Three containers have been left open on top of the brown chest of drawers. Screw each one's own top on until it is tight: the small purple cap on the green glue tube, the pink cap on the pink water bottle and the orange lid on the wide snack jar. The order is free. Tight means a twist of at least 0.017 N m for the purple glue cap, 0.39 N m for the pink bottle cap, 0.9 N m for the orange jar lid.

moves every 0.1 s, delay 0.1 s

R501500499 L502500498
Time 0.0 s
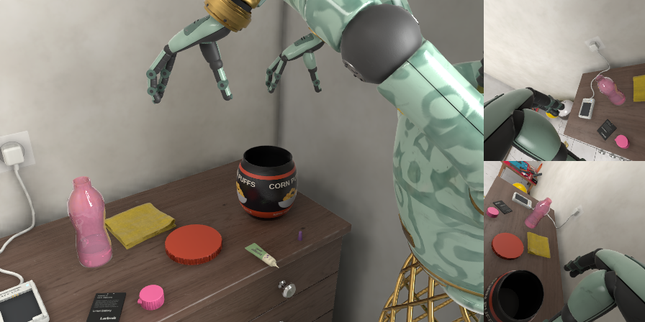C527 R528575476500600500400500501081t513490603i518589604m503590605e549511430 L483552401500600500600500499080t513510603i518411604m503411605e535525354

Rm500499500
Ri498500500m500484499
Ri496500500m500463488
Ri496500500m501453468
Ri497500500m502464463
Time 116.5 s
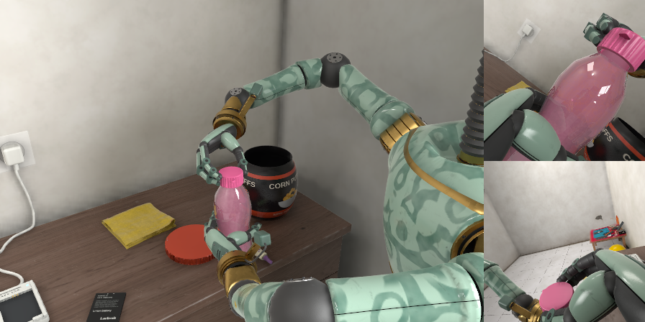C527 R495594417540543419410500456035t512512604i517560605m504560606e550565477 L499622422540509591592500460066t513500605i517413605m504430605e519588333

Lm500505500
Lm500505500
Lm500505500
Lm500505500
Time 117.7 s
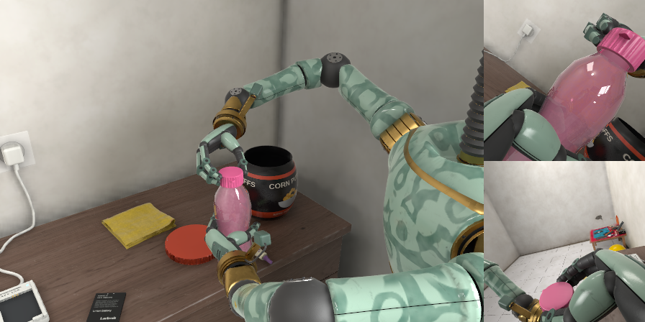C527 R495594417540543419410500456035t512512604i517560605m504560606e550565477 L499622422540509591592500460050t513494605i517419607m504444606e519588333

Lt501476495i500516499m500520493
Lm501520493
Li500510498
Li500504500m501519492
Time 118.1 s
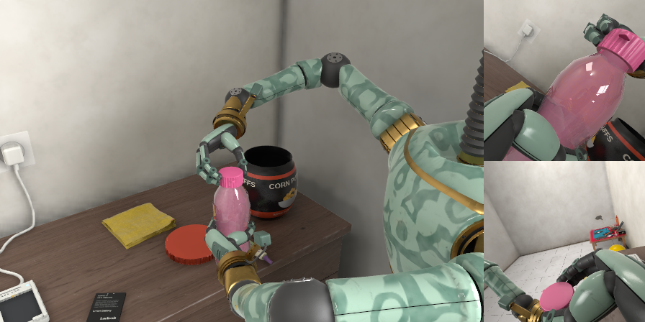C527 R495594417540543419410500456035t511513604i517560605m504561606e550565477 L499622422540509591592500460035t513486604i517433607m503445606e519588332

Rt503525495i499485496m500491498
Rt501509499i500494499m500497499 Lm499520491
Rt500499500i500501500m500501500
Rt501498500i500502500m500502500
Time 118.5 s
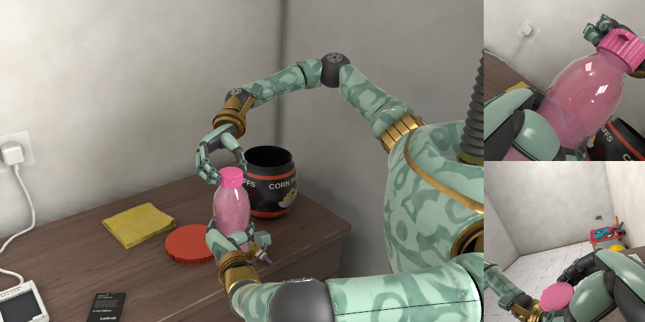C527 R495594418540543419410500456036t511512604i517560605m503561606e550565477 L499622422540509591592500460034t512485603i517432607m501445606e519588332

Rt501498500i500504500m500503500
Rt502497500i500505500m500504500
Rt502493500i500510501m500510500
Rt502494500i500508500
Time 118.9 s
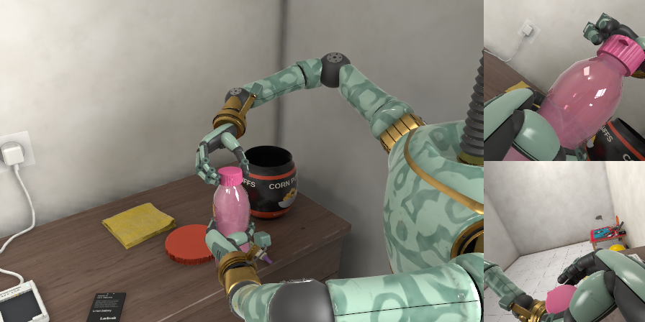C527 R495594417540543419410500456043t511508604i517564605m503564606e550565477 L499623422540508591592500460034t513486603i516432607m499447605e519589333

Rt501498500
Rt501501500 Lt499479496
Rt500502500i500501500
hold
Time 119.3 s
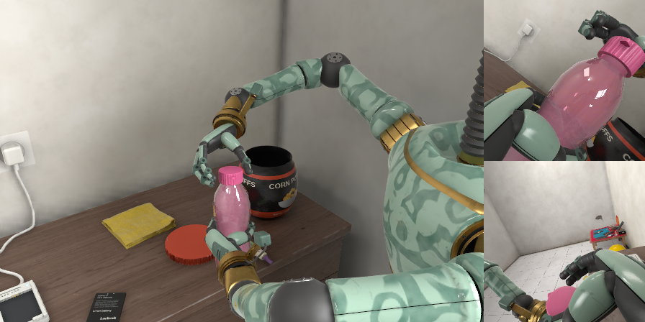C527 R495594417540543419410500456056t512504604i517572605m503572606e550565477 L499623422540509591592500460034t513486603i516432607m499447605e519588333

Rt500501500
R502499499503496504500
R502499498507492509500
R501498497512489514500 Lt499480497
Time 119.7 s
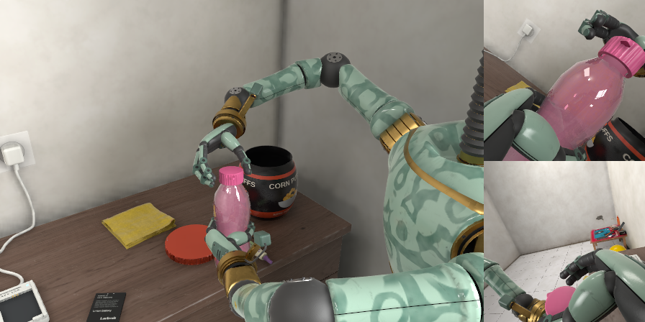C527 R495594417541545421412498453055t512505604i517572605m503572606e550565477 L499623422540509591592500460033t512486603i516432607m499447605e519588333

R502497497515485518500
R503498496517482521500
R503498496518482522500t500501500
R504498496519481523500 Lt498479496m505519491
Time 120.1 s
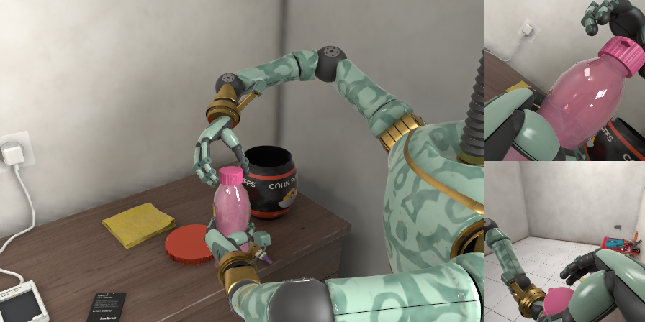C527 R496594417541571442426489434055t513505604i517572605m503572606e546560473 L498623422540509591592500460034t512486603i516432607m499447605e519588333

R504498496519481523500
R504498496518481523500
R505499495518481522500
R505500496517480521500 Lt500480497i500505499
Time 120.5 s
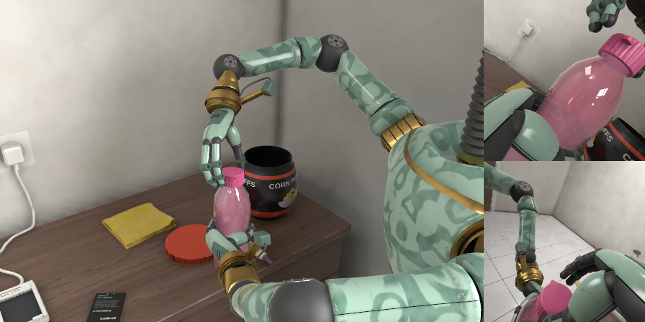C527 R496594417523594476453489413054t513506604i517572605m503572606e546554468 L499622422540509591592500460034t510485603i517432607m501446605e519588333

R504500497515478519500
R503500498509473512500
R502500498503469505500
R501500499500466501500
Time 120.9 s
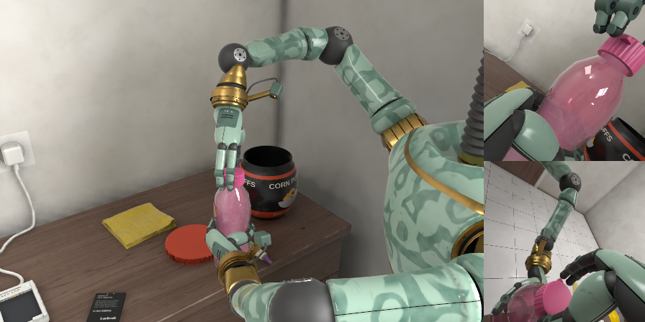C527 R497594417500600500488500401054t513506604i517572605m503572606e545550464 L499622422540509591592500460032t510486603i516435606m501446605e519588333

R501500499499465499500
R502500498500469499500
R502500499500474500500 L502499499t501480497i500502500
R502500499500481501500
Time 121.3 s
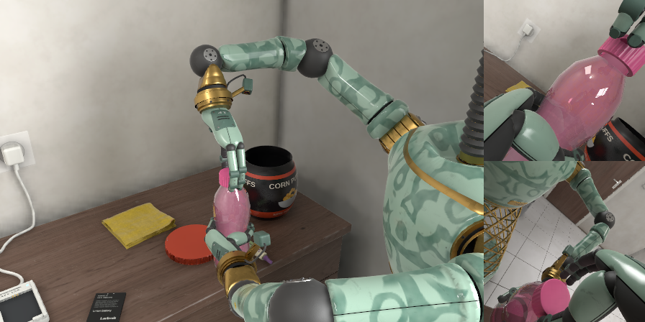C527 R496595417500600500537500407054t513506604i517572605m503572606e535554457 L498623422540509591592500460032t510486603i516435606m501446605e519588333

R502500499500487501500
hold
hold
R502500499501500500500
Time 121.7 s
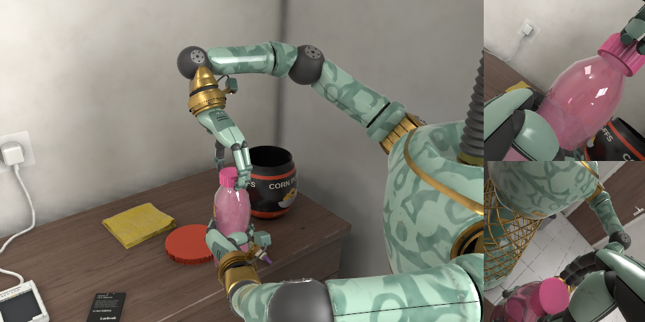C527 R496594417500600499556500417054t513506604i517572605m503572606e532556452 L499623422540509591592500460033t510486603i516434606m501446605e519588333

hold
R502500499500500500500t500504500i500496500m500496499
R502502502t500506500i500495500m500495499
R502503504i500495500m500495500 Lt502480497i499502500
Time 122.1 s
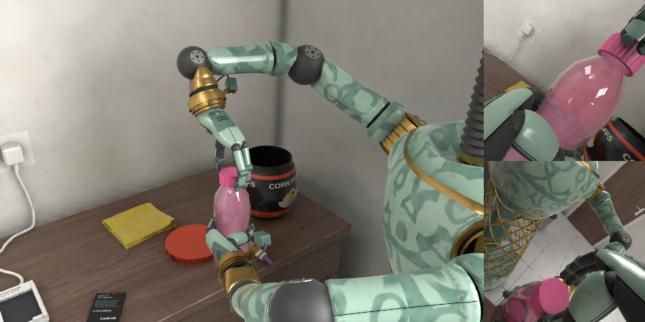C527 R496594417500600500556500417053t513506604i517572605m503572605e532556452 L499623422540509591592500460033t510486603i516434606m501446605e519588333

R502502503t500505500i501495500m500495500
Rt500504500i501495500m500495500
R502500499500503500500t500504500i500495500m500495500
R502500499500506500500t500499500i500495500m500495500 L502499499500499500500
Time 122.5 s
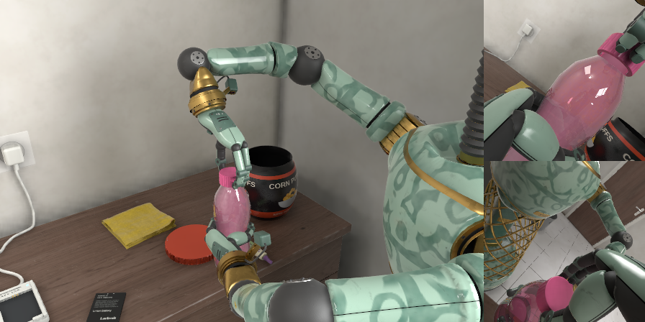C527 R496595418500600499556500417041t512512604i518565605m503565605e532556453 L499623422540509591592500460033t511486603i515434606m501446605e519588333

R502500499500511500500i499500500m500495500 L502499499500497500500
R502500499500516500500i500501500m500495500 L502499499500496500500
R502500499501522500500t501502500i500499500m500501500 L501499499500495500500
R501500499501527500500t502512499i500492499m500498499 L501499499500493500500
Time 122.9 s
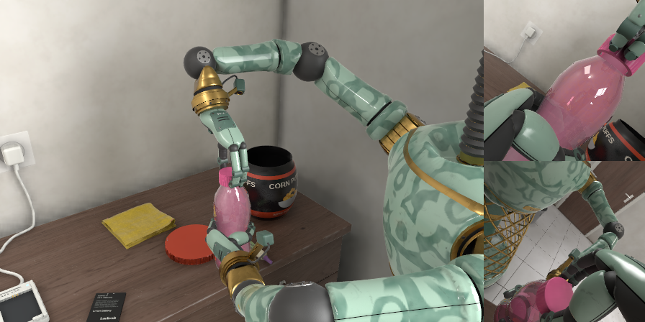C527 R497595418500600499542499409039t512510604i518563605m503560605e535555457 L499623422536509593593500463033t511485603i515434606m501446605e519589332

R501500499500532500500t502520497i500488497m500496498 L501499499500492500500
R501500499500536500500t502516498i500490498 L501499500500493500500
R501500499500538500500t502518497i499489498m500494499 L502499500500493500500
R501500499500538501500t503521496i499487497m500493498 L502499499500492500500e500502502
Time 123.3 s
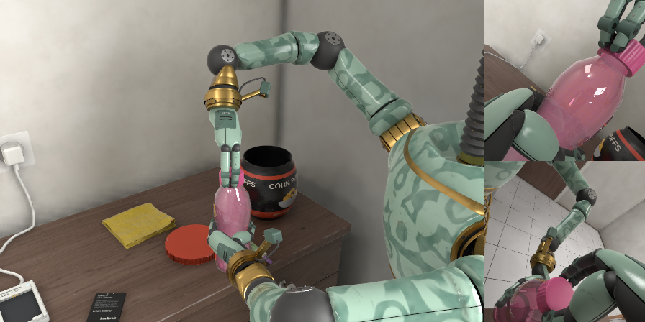C527 R496595418500600500496500400036t511513604i518561605m503560605e544551464 L498622422526509596596500474033t511485603i515434606m501446605e519590331

R501500499500538501500t504524495i499485496 L501499499500491500500
R501500499500538500500t504525494i499483495m500492497e520482494 L500499499500491500500m503520490
R501500499499538500500t504528493i499482495m501491497 L501500499500491500500
R500500500499537500500t504528492i499481495 L501499500500491500500
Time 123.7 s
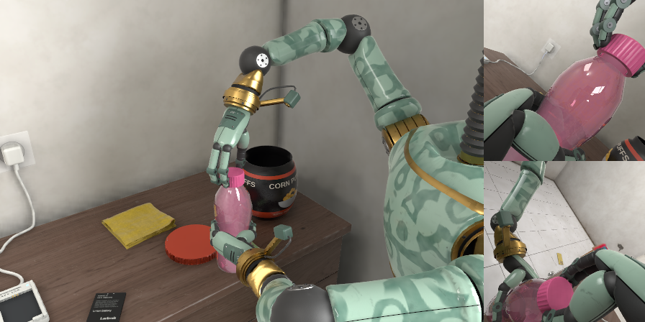C527 R496595418500600501441501419035t511514604i518561605m503560605e555543464 L498622422514508599599500486032t511485603i515434606m503446605e519590332

R500500500500534500500t503529492 L502498500500492500500t500481497i499503500m498512495
R500501500500531500500e507486478 L502498499500493501500
R500501499500530500500e499497493 L502499499500493501500
R500500500500533501500e496497491 L501499501500492500500t501483498m499520491
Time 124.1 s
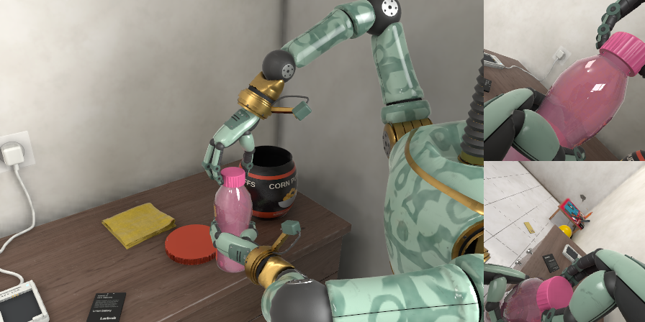C527 R496595418501600501409501459034t512514604i517561605m504560605e563533453 L497623422501509600600500499032t511484603i516433606m506445605e519591335

R500500500500537501500e496493480 L501499501500491500500
R500500499499539501500e495491469 L502498500501490501500m498518492
R500500499500539501500 L502498499501490501500t502482497m497514495
R500500499500539501500e494494458 L502498499500491501500
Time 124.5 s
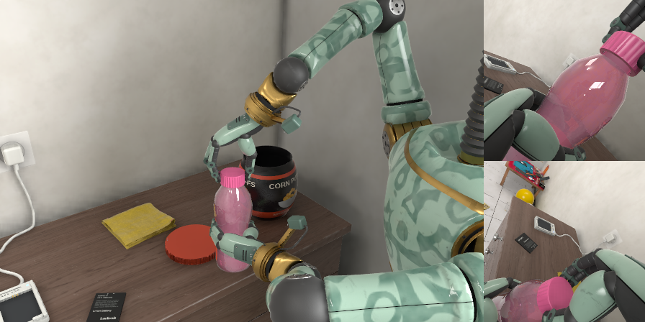C527 R496596419501600500401501511034t510514604i517561605m504560605e562530446 L496623422488509599599499513033t511484604i517433606m507445605e519592338

R500500500500539501500 L502499499500491500500m499520491
R500500500500539501500t507528492m500490496 L502499500501491500500
R501500500501539501500 L502499500500491500500m501521490
R501499499501538501500e483508470 L501499500500492500500t504482497m504517492
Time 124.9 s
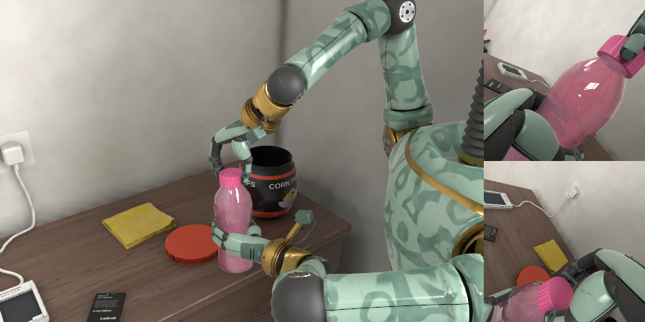C527 R496596419502600499424502565034t509515604i517562606m504561606e560529428 L496622422474509596597500526032t510484603i515433606m500445605e520595342

R501499499501538502500t506526493i500479493m500489496e478511481 L501500499500492499500
R502500500502538502500e475514486 L501500499500492499500m504519491
R502500500502537501500e473516490 L501499499499492500500t500481497
R502500500501533500500 L501499499499492500500
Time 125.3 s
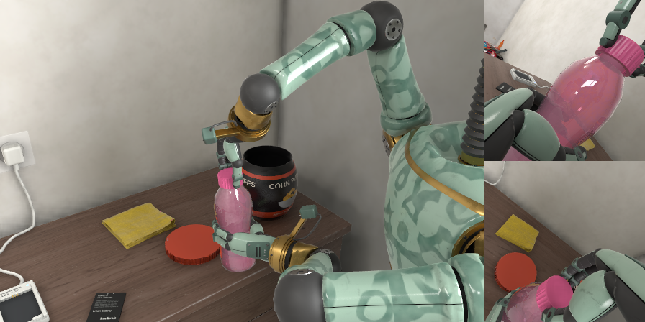C527 R496596419501600499472501596034t513514604i519562606m503560605e552533419 L496623422462508592593500538032t513485603i515433606m503446605e521597346

R502501500501528500500 L501499499500493500500m500518492
R501501500502523501500 L501499498500495500500
R501500500502518501500 L502498499500496500500i500504500m499517492
R501500500501513500500 L502498499500497501500
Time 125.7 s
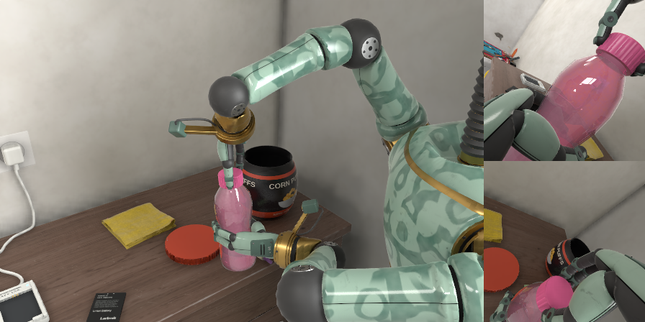C527 R497596419500600499516501599034t512514604i519561606m503560605e544539416 L495623422453509588588500547032t513485603i516433606m505446605e522599350

R501501500501508500500 L501499499500498501500t499482497m499519491
R502501500501503500500
R502500500t502528492i498481494m500491497
hold
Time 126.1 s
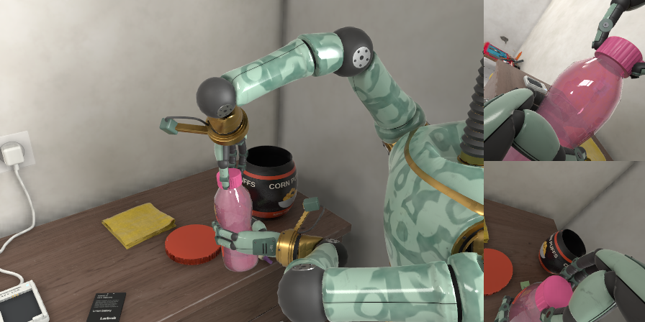C527 R496596419500600499529501596034t514514604i519561606m503559605e542541415 L495622422450509586586500550032t512485603i515433606m499447605e522599351

hold
Rt500519496i499487497m500495498 Lt500480497m505519491
Rt500504500i500497500m500499500
Rt500499500i501501500m500501500
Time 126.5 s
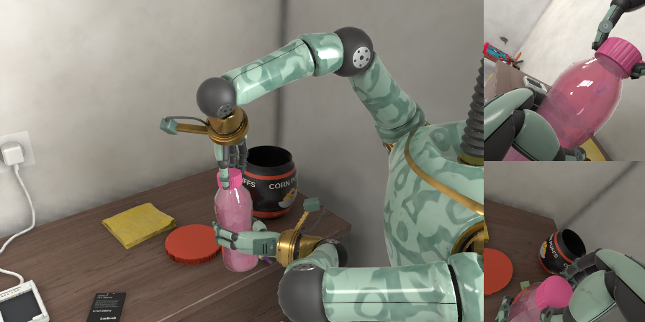C527 R496596419500600499529501596035t514514604i517562606m503559605e542541415 L495622422450508586586500550032t512485603i515433606m500447605e522599351

Rt500498500i501502500m500502500
Rt500497500i501503500m500503500
Rt500495500i500505500m500507500 L501499499
Rt499488500i499514499m500514500
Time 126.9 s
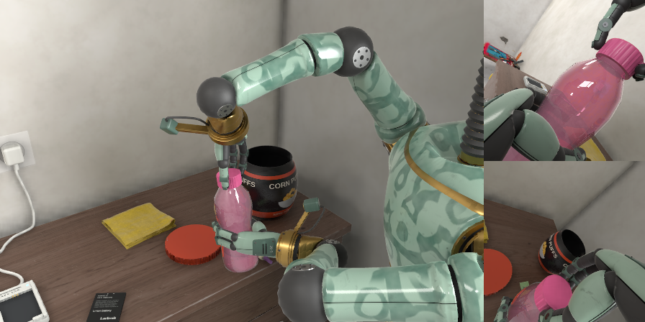C527 R497596419500600500529500596040t514511604i519565606m503562605e542541415 L495623422450509586586500550032t511485603i515433606m500447605e522599351

Rt499491500i499512499m501514500
Ri499508499 Lt499481497
Ri500502500
Rt499500500
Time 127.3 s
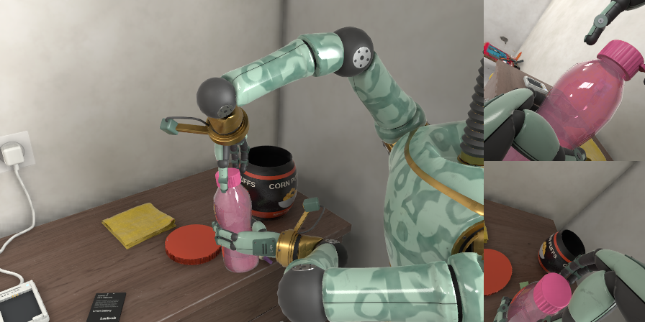C527 R497596419500600500529500596063t513501604i518577605m503576605e542541414 L495623422450509586586500550032t511485603i515433606m500447605e522599351

hold
R502500499500499500500
R502500499500496500500 L501500499500501500500
R501499500500493500500 L501500499500502500500
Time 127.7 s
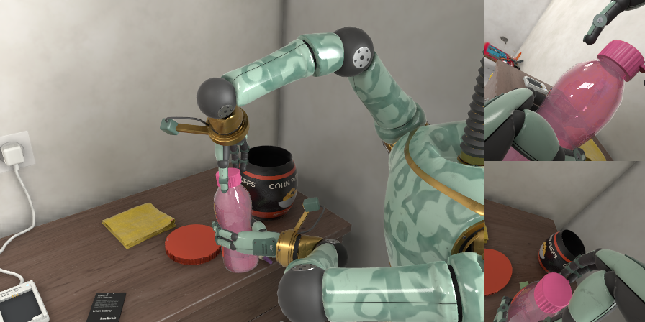C527 R497596419500600500528500596064t513501604i518577605m504577605e542541414 L495623422450509586586500550032t511485603i515433606m500447605e522599351

R501499500500488500500e502496505 L501499499500504500500
R501500500500482500500 L501499499500505500500
R501500499500476500500 L501499500500506500500
R501500499500472500500 L501499500500507500500
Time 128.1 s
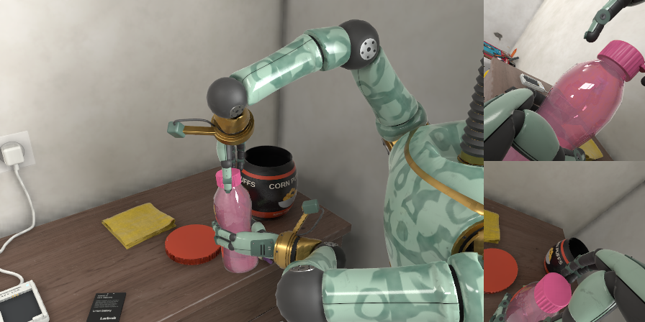C527 R497596419501600500510500599064t513501604i518577605m504577605e545538416 L495623422455509589589500546032t511485603i515433606m500447605e522598349

R501500500500467500500e514489515 L501499499500508500500
R500499500500463501500 L502500499500508500500
R500499499500462501500 L501500499500508500500
R501500499500462500500e512493528 L501499499500509500500
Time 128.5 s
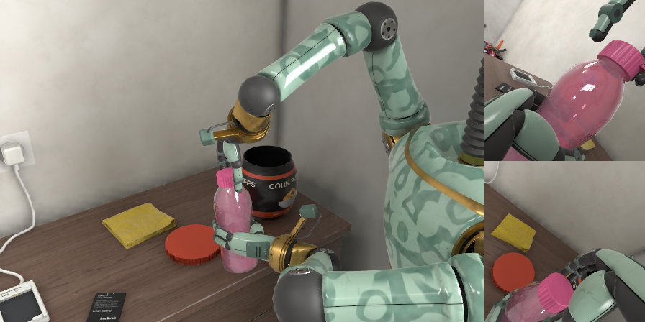C527 R496596419500600500461500592063t513501604i518577605m504577605e553532422 L496623422465509593594500535032t511485603i515433606m500447605e520596345

R501500499500462500500 L501500499500509500500
R501500499500463500500e505500537 L501500499500510500500
R501500499500463500500e497509550 L501499499500510500500
R501500499500462500500e490520559 L501499499500510500500
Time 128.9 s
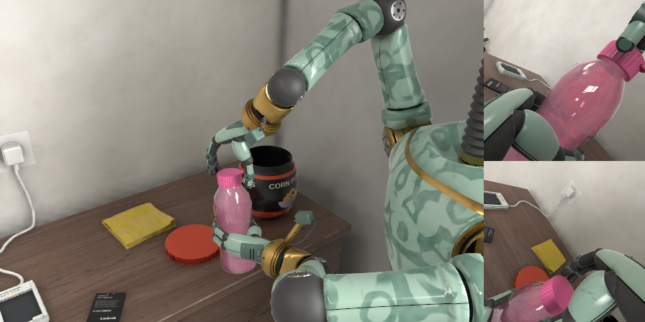C527 R496596419500600500417500555064t513501604i518577605m504577605e558530436 L496623422479509597598500521032t511485603i515433606m500447605e519593341

R500500500500462500500e488529558 L501500500500510500500
R500500500500463500500 L501500499500510500500
R501500499500463500500e496528536 L501499499500510501500t499481497m504520490
R502499498500462500500 L501498498500510501500
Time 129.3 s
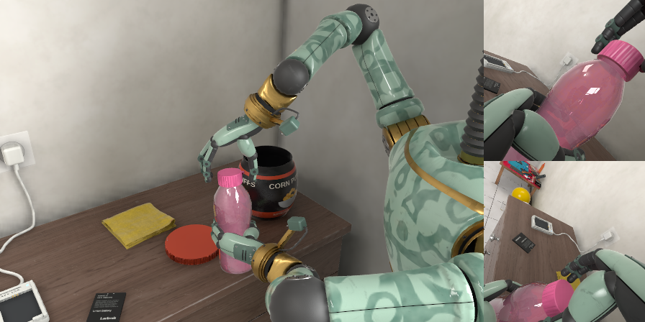C527 R496596419500600500400500500064t513501604i518577605m504577605e555540460 L497623423494509599600500506032t511485603i515433606m500447605e519591337

R501499499500462500500 L501499499500510500500
R501500499500462500500 L501500499500509500500m501516492
R501501499501462500500 L501499499500509500500m500515493
R501500499501461501500 L501499499500509500500
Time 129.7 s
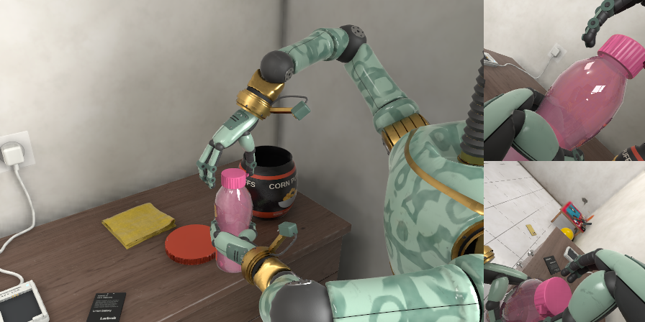C527 R496596418501600500416500445064t513501604i518577605m504577605e553551471 L498623422509509599600500491032t509485603i516434606m504447605e519590333

R502500498500461501500 L502499499500510500500t502482498m500519491
R502500498500461501500 L502499498500509500500
R502500499501461501500 L501499498500508500500t503481497m503520490e501506496
R502500499501463500500 L501499499500508500500
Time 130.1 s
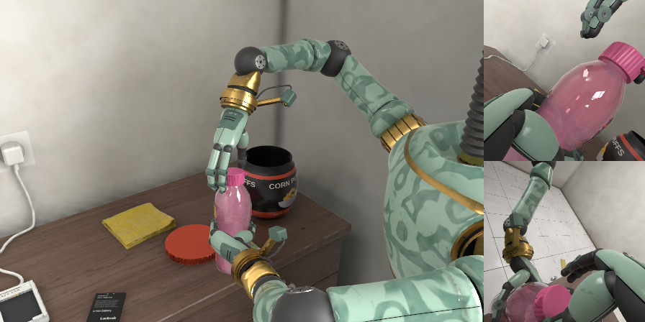C527 R496596418500600500461500408064t513501604i518577605m504577605e547558472 L498622422523509597597500477033t510486603i515434606m499447604e519590331

R502500499500467500500 L501499499500508501500
R502500499500471501500 L501499499500507501500
R502500499500476501500 L502499499500506500500
R502500499500482500500 L502499499500505500500
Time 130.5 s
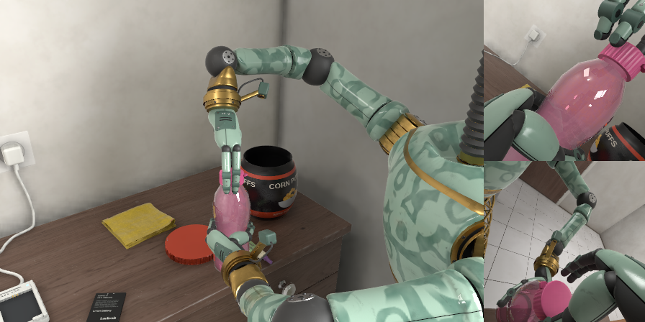C527 R496596418500600499511499401064t513501604i518577605m504577605e538561466 L498622422535509593594500465032t511485603i515434606m501447604e519591330

R502500499501488500500 L502499499500503500500
R502500499501492501500 L502500499500502500500
hold
R501500499500499500500 L502499500
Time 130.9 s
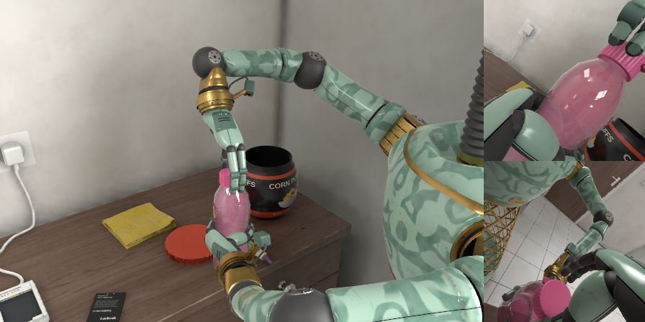C527 R497596418500600500532500405064t513501604i518577605m504577605e535561462 L498623422540508591592500460032t511485603i515434606m501447604e519590331

hold
hold
R502501502t500506500i500496500m500495500
R502501504
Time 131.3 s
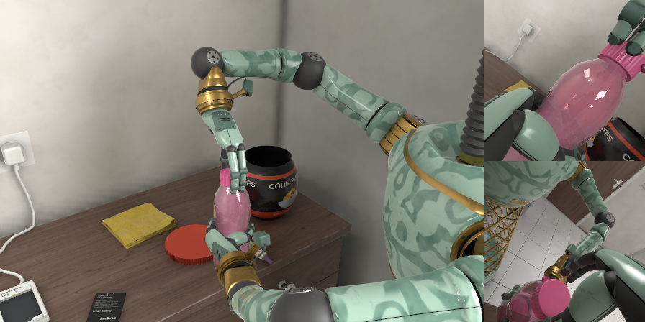C527 R496596418500600499532499405064t513501604i518577605m504577605e534561462 L499623422540508591592500460032t511485603i515434606m501447604e519590331

Rt500506500i500496500m500495500
R501500500t500505500i500495500m500495500
Rt500505500m500495500
R502500499t500505500i500495500m500495500
